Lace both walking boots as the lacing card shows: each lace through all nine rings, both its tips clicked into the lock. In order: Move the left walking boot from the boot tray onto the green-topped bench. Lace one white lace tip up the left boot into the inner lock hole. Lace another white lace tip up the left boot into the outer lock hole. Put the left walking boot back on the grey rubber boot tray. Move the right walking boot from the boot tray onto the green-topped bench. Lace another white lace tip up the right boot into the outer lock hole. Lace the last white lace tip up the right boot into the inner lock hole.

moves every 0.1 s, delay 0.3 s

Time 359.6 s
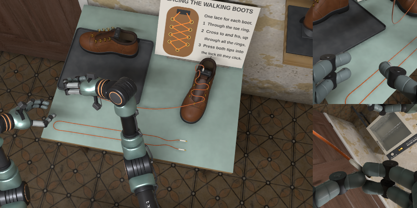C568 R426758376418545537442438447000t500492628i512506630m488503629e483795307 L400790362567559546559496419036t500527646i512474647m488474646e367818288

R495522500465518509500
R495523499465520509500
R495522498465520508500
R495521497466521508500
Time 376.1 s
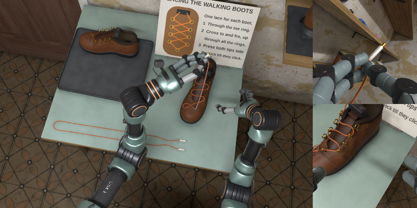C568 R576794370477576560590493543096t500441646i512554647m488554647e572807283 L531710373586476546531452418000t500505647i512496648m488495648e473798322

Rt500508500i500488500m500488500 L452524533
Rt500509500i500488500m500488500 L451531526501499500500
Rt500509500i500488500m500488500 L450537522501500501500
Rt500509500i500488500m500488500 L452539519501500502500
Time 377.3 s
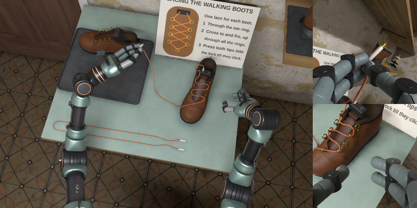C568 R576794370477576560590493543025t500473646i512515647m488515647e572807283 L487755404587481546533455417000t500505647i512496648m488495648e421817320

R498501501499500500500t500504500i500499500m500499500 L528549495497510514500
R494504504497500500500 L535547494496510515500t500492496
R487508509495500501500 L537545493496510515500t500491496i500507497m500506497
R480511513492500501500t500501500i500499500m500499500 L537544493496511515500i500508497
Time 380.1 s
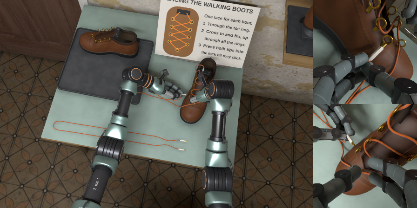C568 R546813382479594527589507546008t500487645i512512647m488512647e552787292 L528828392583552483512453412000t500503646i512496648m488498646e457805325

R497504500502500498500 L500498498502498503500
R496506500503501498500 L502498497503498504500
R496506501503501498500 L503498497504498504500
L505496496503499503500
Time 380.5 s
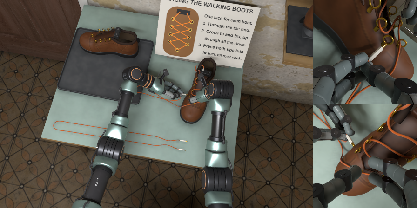C568 R545814382480594528589505546008t500487645i512512647m488512647e551789292 L528828392582554485514455412000t500503646i512496648m488498646e457806325

R499500499501500499500 L507494496502499502500
R500500498 L508494495
R499501499 L508494494
R498503500 L508494494
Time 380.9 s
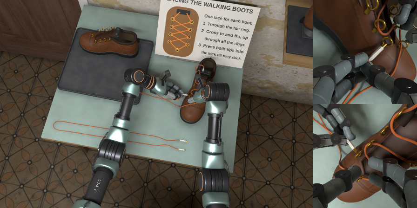C568 R544816383482593531589502545008t500487645i512512647m488512647e550791291 L530827391580559489517459410000t500503646i512496648m488498646e459809323

R497506501 L508493495
R497507501 L507494496
R498507501 L505495497
R499503500
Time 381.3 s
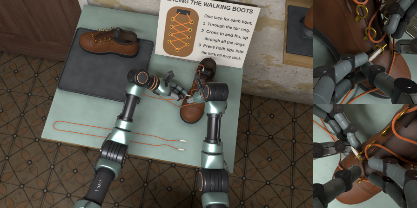C568 R544817384483593531589502545008t500487645i512512647m488512647e549791291 L533825389580559489518460410000t500502646i512496648m488498646e461809322

R499501499
hold
L500499498
hold
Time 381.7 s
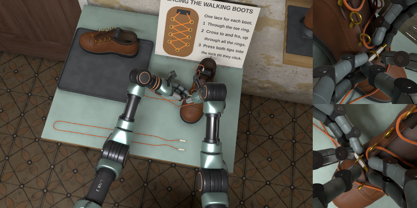C568 R543820384483594531589502545008t500487645i512512647m488512647e549791291 L534824389580559489518460410000t500502646i512496648m488498646e462809322

hold
hold
hold
hold
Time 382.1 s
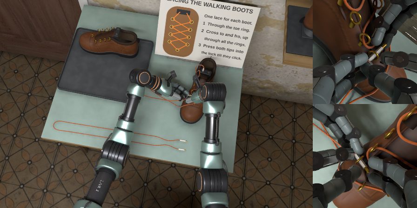C568 R543820384483593531589502545008t500487645i512512647m488512647e549791291 L534824389580559489518460410000t500502646i512496648m488498646e462809322

hold
hold
hold
hold
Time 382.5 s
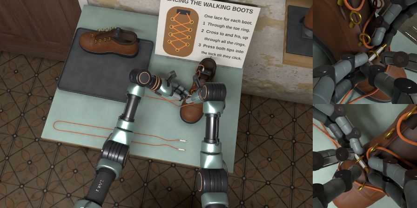C568 R543820384483593531589502545008t500487645i512512647m488512647e549792291 L534824389580559489518459410000t500502646i512496648m488498646e462809322

R501498499501500500500
R501498499502499500500
R500499498502498501500
R500499498502498501500
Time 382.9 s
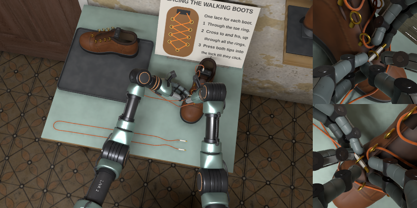C568 R543820385483593531589501545008t500487645i512512647m488512647e549792291 L534824389580559489518459410000t500502646i512496648m488498646e462809322

hold
hold
hold
Rt500504500i500494500m500495500
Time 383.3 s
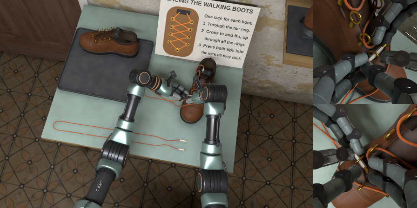C568 R543819385481592533588501547008t500487645i512512647m488512647e549794291 L534824389580559489518459410000t500502646i512496648m488498646e462809322

hold
Rt500504501i500494500m500495500
Rt500504500i500494499m500494499
Rt500499500i500499499m500494500
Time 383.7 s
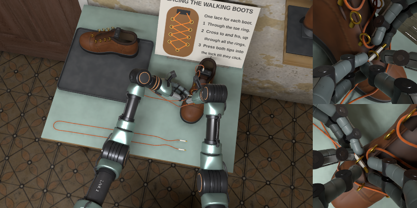C568 R543820385481592533588501547002t500489645i512509647m488509647e549794291 L534824389580559489518459410000t500502646i512496648m488498646e462809322

Rm500495500
Rt500502499i500498499m500501500
Rt500506498i500495499m500499499
Rt500509497i500493498m500497498
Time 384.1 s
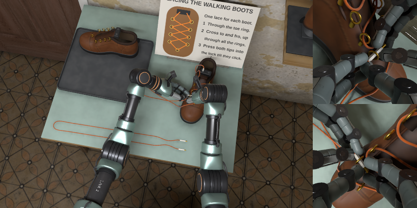C568 R543819385481592533588501547000t500489646i512507647m488503647e549794291 L534825389580559489518459410000t500502646i512496648m488498646e462809322

Rt500509497i500492497m500496498 Lt500496498i500505497m500501499
Rt500508497 Lt500501499i500501498m500497500
Lt500507499i500496498m500494500
Rt500506497i500493497 Lt500509500i500494499m500493501
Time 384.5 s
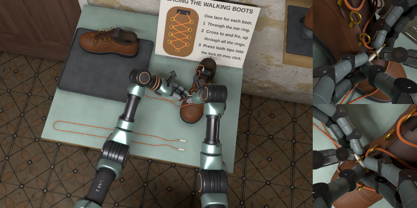C568 R543819385481592533588501547000t500492645i512507647m488502646e549794291 L534824389580559489518459410000t500502646i512496648m488498646e462809322

Rt500504498i500495498m500499499 Lt500509500
Rt500503499m500500499 Lt500507501i500496500
Lt500502500i500499500m500499500
Rm500499500
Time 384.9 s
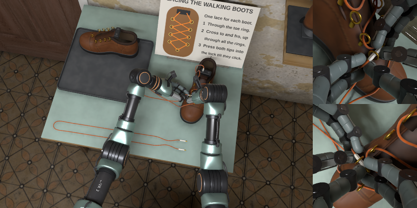C568 R543820385481592533588501547000t500493645i512507647m488502646e549794291 L534825389580559489518459410000t500509645i512492647m488492646e462809322

R501499498m500499500 L499498499t500499500
R503498497 L496497499t500499500
R505496496 L492495500t500499500
R508494494 L487493501
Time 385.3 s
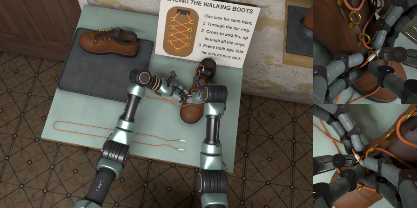C568 R543819385481592533588501547000t500492646i512507647m488503646e549794291 L534824389580559489518459410005t500512646i512490647m488490647e462809322

R509493494 L485492501t500508500i500491500m500491500
R508494494 L487493500t500516500i500484500m500484500
R506495495 L491495499
R504497497
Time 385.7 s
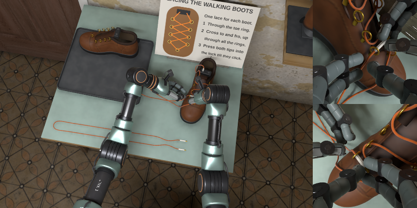C568 R546818383481592533588501547000t500492646i512507647m488503646e550795290 L529822390580559490518460410007t500513646i512488647m488489647e459809323

R502498498 L499498499
hold
hold
hold
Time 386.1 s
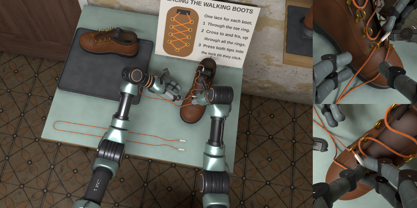C568 R547817382481592533588501547000t500492646i512507647m488503646e551795290 L527821390580559489518459410036t500527646i512474647m488475647e458809323

R501497499
R503495499 L501497498502501500500
R505492499 L502494498507502501500
R507490498 L504490497512504502500
R507488497501501503500i500497499 L506487496516505503500
R506490496502501508500t500503498i500498499m500498499 L507484495520506504500
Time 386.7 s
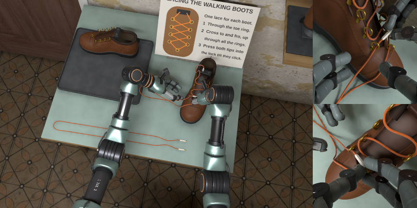C568 R548816382481592533588501547000t500492646i512507647m488503646e551795290 L527821390580559489517460410036t500527645i512474647m488474647e458809323

R505493496504502516500t500504498i500497499 L507483495522507504500
R504496496506504522500t500505498m500497499 L508482495522507504500
R503500497507505526500t500505498i500496499m500496499 L508483495522507504500
R501502497507504527500t500506497i500496498 L507485495521507504500
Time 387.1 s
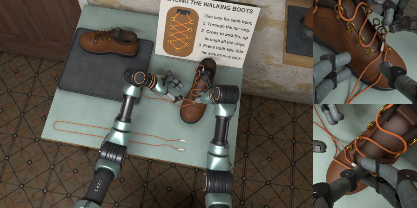C568 R550812381475590535588506546000t500494645i512504646m488503646e556796290 L529816389578563499511486402036t500527645i512474647m488474647e461812321

R500502497506503524500t500503499i500497499m500497499 L508489496517506504500
R500501497504502518500t500502499i500499499m500499499 L510493497512504503500
R500501498502502510500 L512498497507502501500
R500501499501501505500t500502499 L513503498504501500500
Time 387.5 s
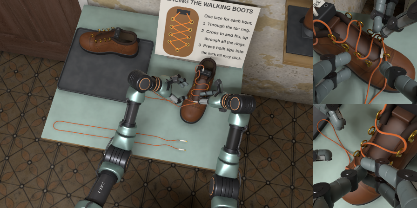C568 R551812381451574546585530543000t500494645i512503646m488502646e562805286 L532810388576564510502514401036t500527645i512474647m488474647e464814319

L513506498
R499499499 L512507498
L509504498
L505502498
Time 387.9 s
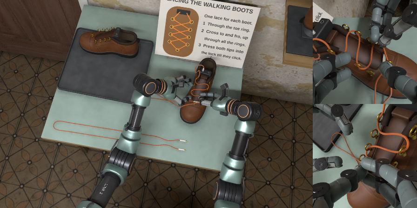C568 R550812381440562551580542543000t500494645i512503646m488503646e565811282 L538810387575564515497526404036t500527645i512474647m488474647e469815316

Ri500498500 L502500499
hold
L500499499
hold
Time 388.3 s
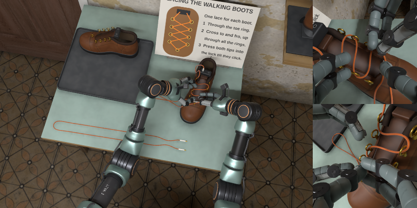C568 R550812381440562551580542543000t500494645i512503646m488503646e565811282 L541811387575564515497526404036t500527645i512474647m488474647e470815315

R500498499 L499498498t500496500i500504500m500504500
R502495497 L496496498t500488500i500512500m500512500
R505490495 L491494497499500501500t500497499i500502499m500503499
R509482490 L483495497498500503500t500498500i500502500m500502500
R514474485 L476497499496500506500t500499500i500501500m500501500
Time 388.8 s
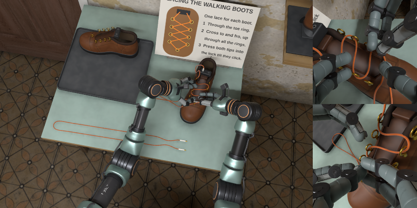C568 R551811380440562551580542543000t500494645i512503646m488503646e566811283 L540811387575564515498526403028t500523646i512478647m488478647e470815315

R517471480501500500500 L471506501492499510500t500495499i500505499m500504499
R520470475 L470513502490499513500t500497500i500503500m500503500
R521470472501500501500 L472520503489500515500t500496500i500504500m500504500
R521471472 L477521503490500515500t500499500i500501500m500501500
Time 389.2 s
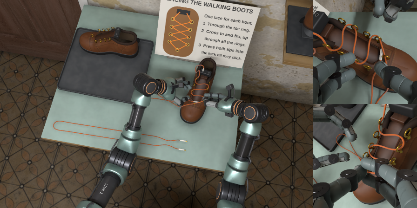C568 R555804376440562551580542543000t500494645i512503646m488503646e568810282 L533811387571569513496522403022t500520645i512480647m488481647e468814317

R517476476 L487522501492500513500t500498500i500502500m500502500
R512483483 L498521499494501511500
R506491490 L506520499496501509500t500495499i500504499m500504499
R502496496 L508518499497501508500t500499500i500501500m500501500
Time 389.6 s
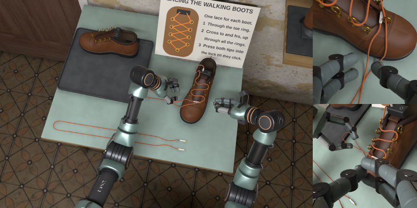C568 R563792365440561552580542543000t500494645i512503646m488503646e576810280 L522819388555584503494507400015t500516645i512484646m488484646e465808321

L506513498498501506500t500497499i500503499m500503499
L504507498t500502501i500500501m500499501
L501502499500500501500
Lt500502501i500499501
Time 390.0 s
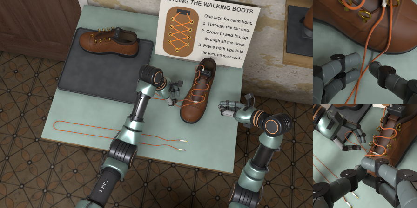C568 R565789362440561552580542543000t500494645i512503646m488503646e580809279 L524829388543590496491500400010t500514645i512486646m488487646e470803321

hold
hold
L501502499
L502505499
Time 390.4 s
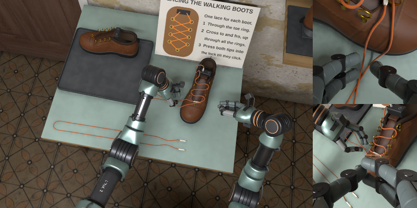C568 R565789362440561552580542543000t500494645i512503646m488503646e580809279 L525829388542591496491500400012t500515645i512486647m488486647e470803321

L503509499
L504510499
L504511499
L504510499
L503508499
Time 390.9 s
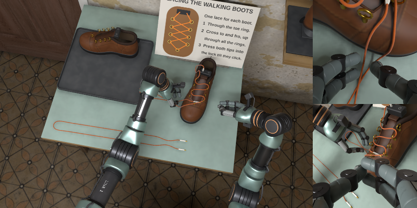C568 R565789362440561552580542543000t500494645i512503646m488503646e580809279 L526832388542591496491500400012t500515645i512486647m488486647e470803321

L502506498
L501503498
hold
hold
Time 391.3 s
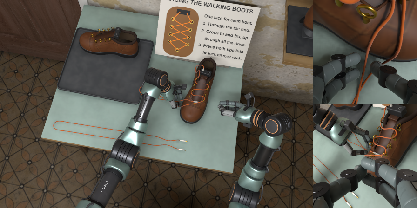C568 R565789362440561552580542543000t500494645i512503646m488503646e580809279 L528837388542591496491500400012t500515645i512486647m488486647e471805320

Lt500496500i500505500m500505500
Lt500495500
Lt500495500i500506500m500506500
Lt500495500i500506500m500506500
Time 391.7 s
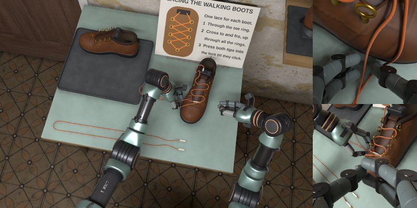C568 R565789362440561552580542543000t500494645i512503646m488503646e580809279 L528837388542591496491500400011t500514646i512487647m488487647e471805320

L499499499t500495500i500506500m500506500
L497498500t500495500i500506500m500506500
L495497500t500495500i500506500m500507500
L492496501t500494499m500506499
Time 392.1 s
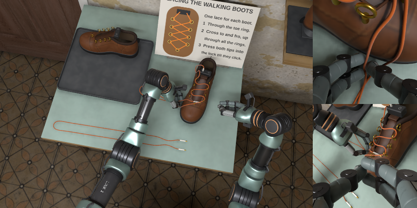C568 R565789362440561552580542543000t500494645i512503646m488503646e580809279 L528837388542591496491500400000t500508646i512494647m488493647e471805320

L489495501t500495498i500505498m500505498
L488494502t500491496i500508496m500508496
L487493502501500500500t500488494i500510495m500510495
L488491502503500499500t500489495i500509496
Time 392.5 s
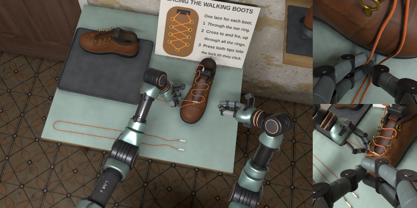C568 R565789362440561552580542543000t500494645i512503646m488503646e580809279 L525836389542591496492500400000t500507647i512496648m488496648e470805321

L489490501504500498500
L490487500506500498500
L492485500507500498500
L494483499508500497500
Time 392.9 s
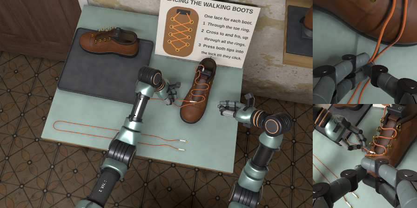C568 R565789362440561552580542543000t500494645i512503646m488503646e580809279 L521833391543590499491503400000t500505646i512498647m488498647e467807321

L496482498508500497500
L499479497507500497500
L501478496507500498500
L502477495507500498500
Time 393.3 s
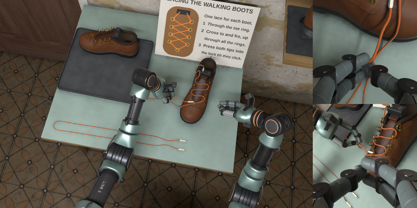C568 R565789362440561552580542543000t500494645i512503646m488503646e580809279 L518827391547588508492513401000t500505646i512498647m488498647e465810320

L503478495507500498500
L503478494508500499500
L503479493509499500500
L504480492509498501500
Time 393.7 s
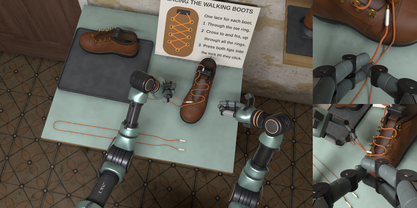C568 R565789362440561552580542543000t500494645i512503646m488503646e580809279 L519817390550585518493524403000t500505646i512498647m488498647e466813318

L504482492509498502500
L503485494507499502500
L502489495505499501500
hold
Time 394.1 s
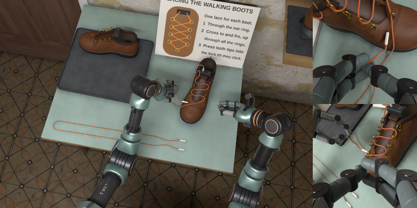C568 R565789362440561552580542543000t500494645i512503646m488503646e580809279 L520810388550582528495535407000t500505646i512498647m488498647e468815316

L500498499501500500500
hold
hold
hold
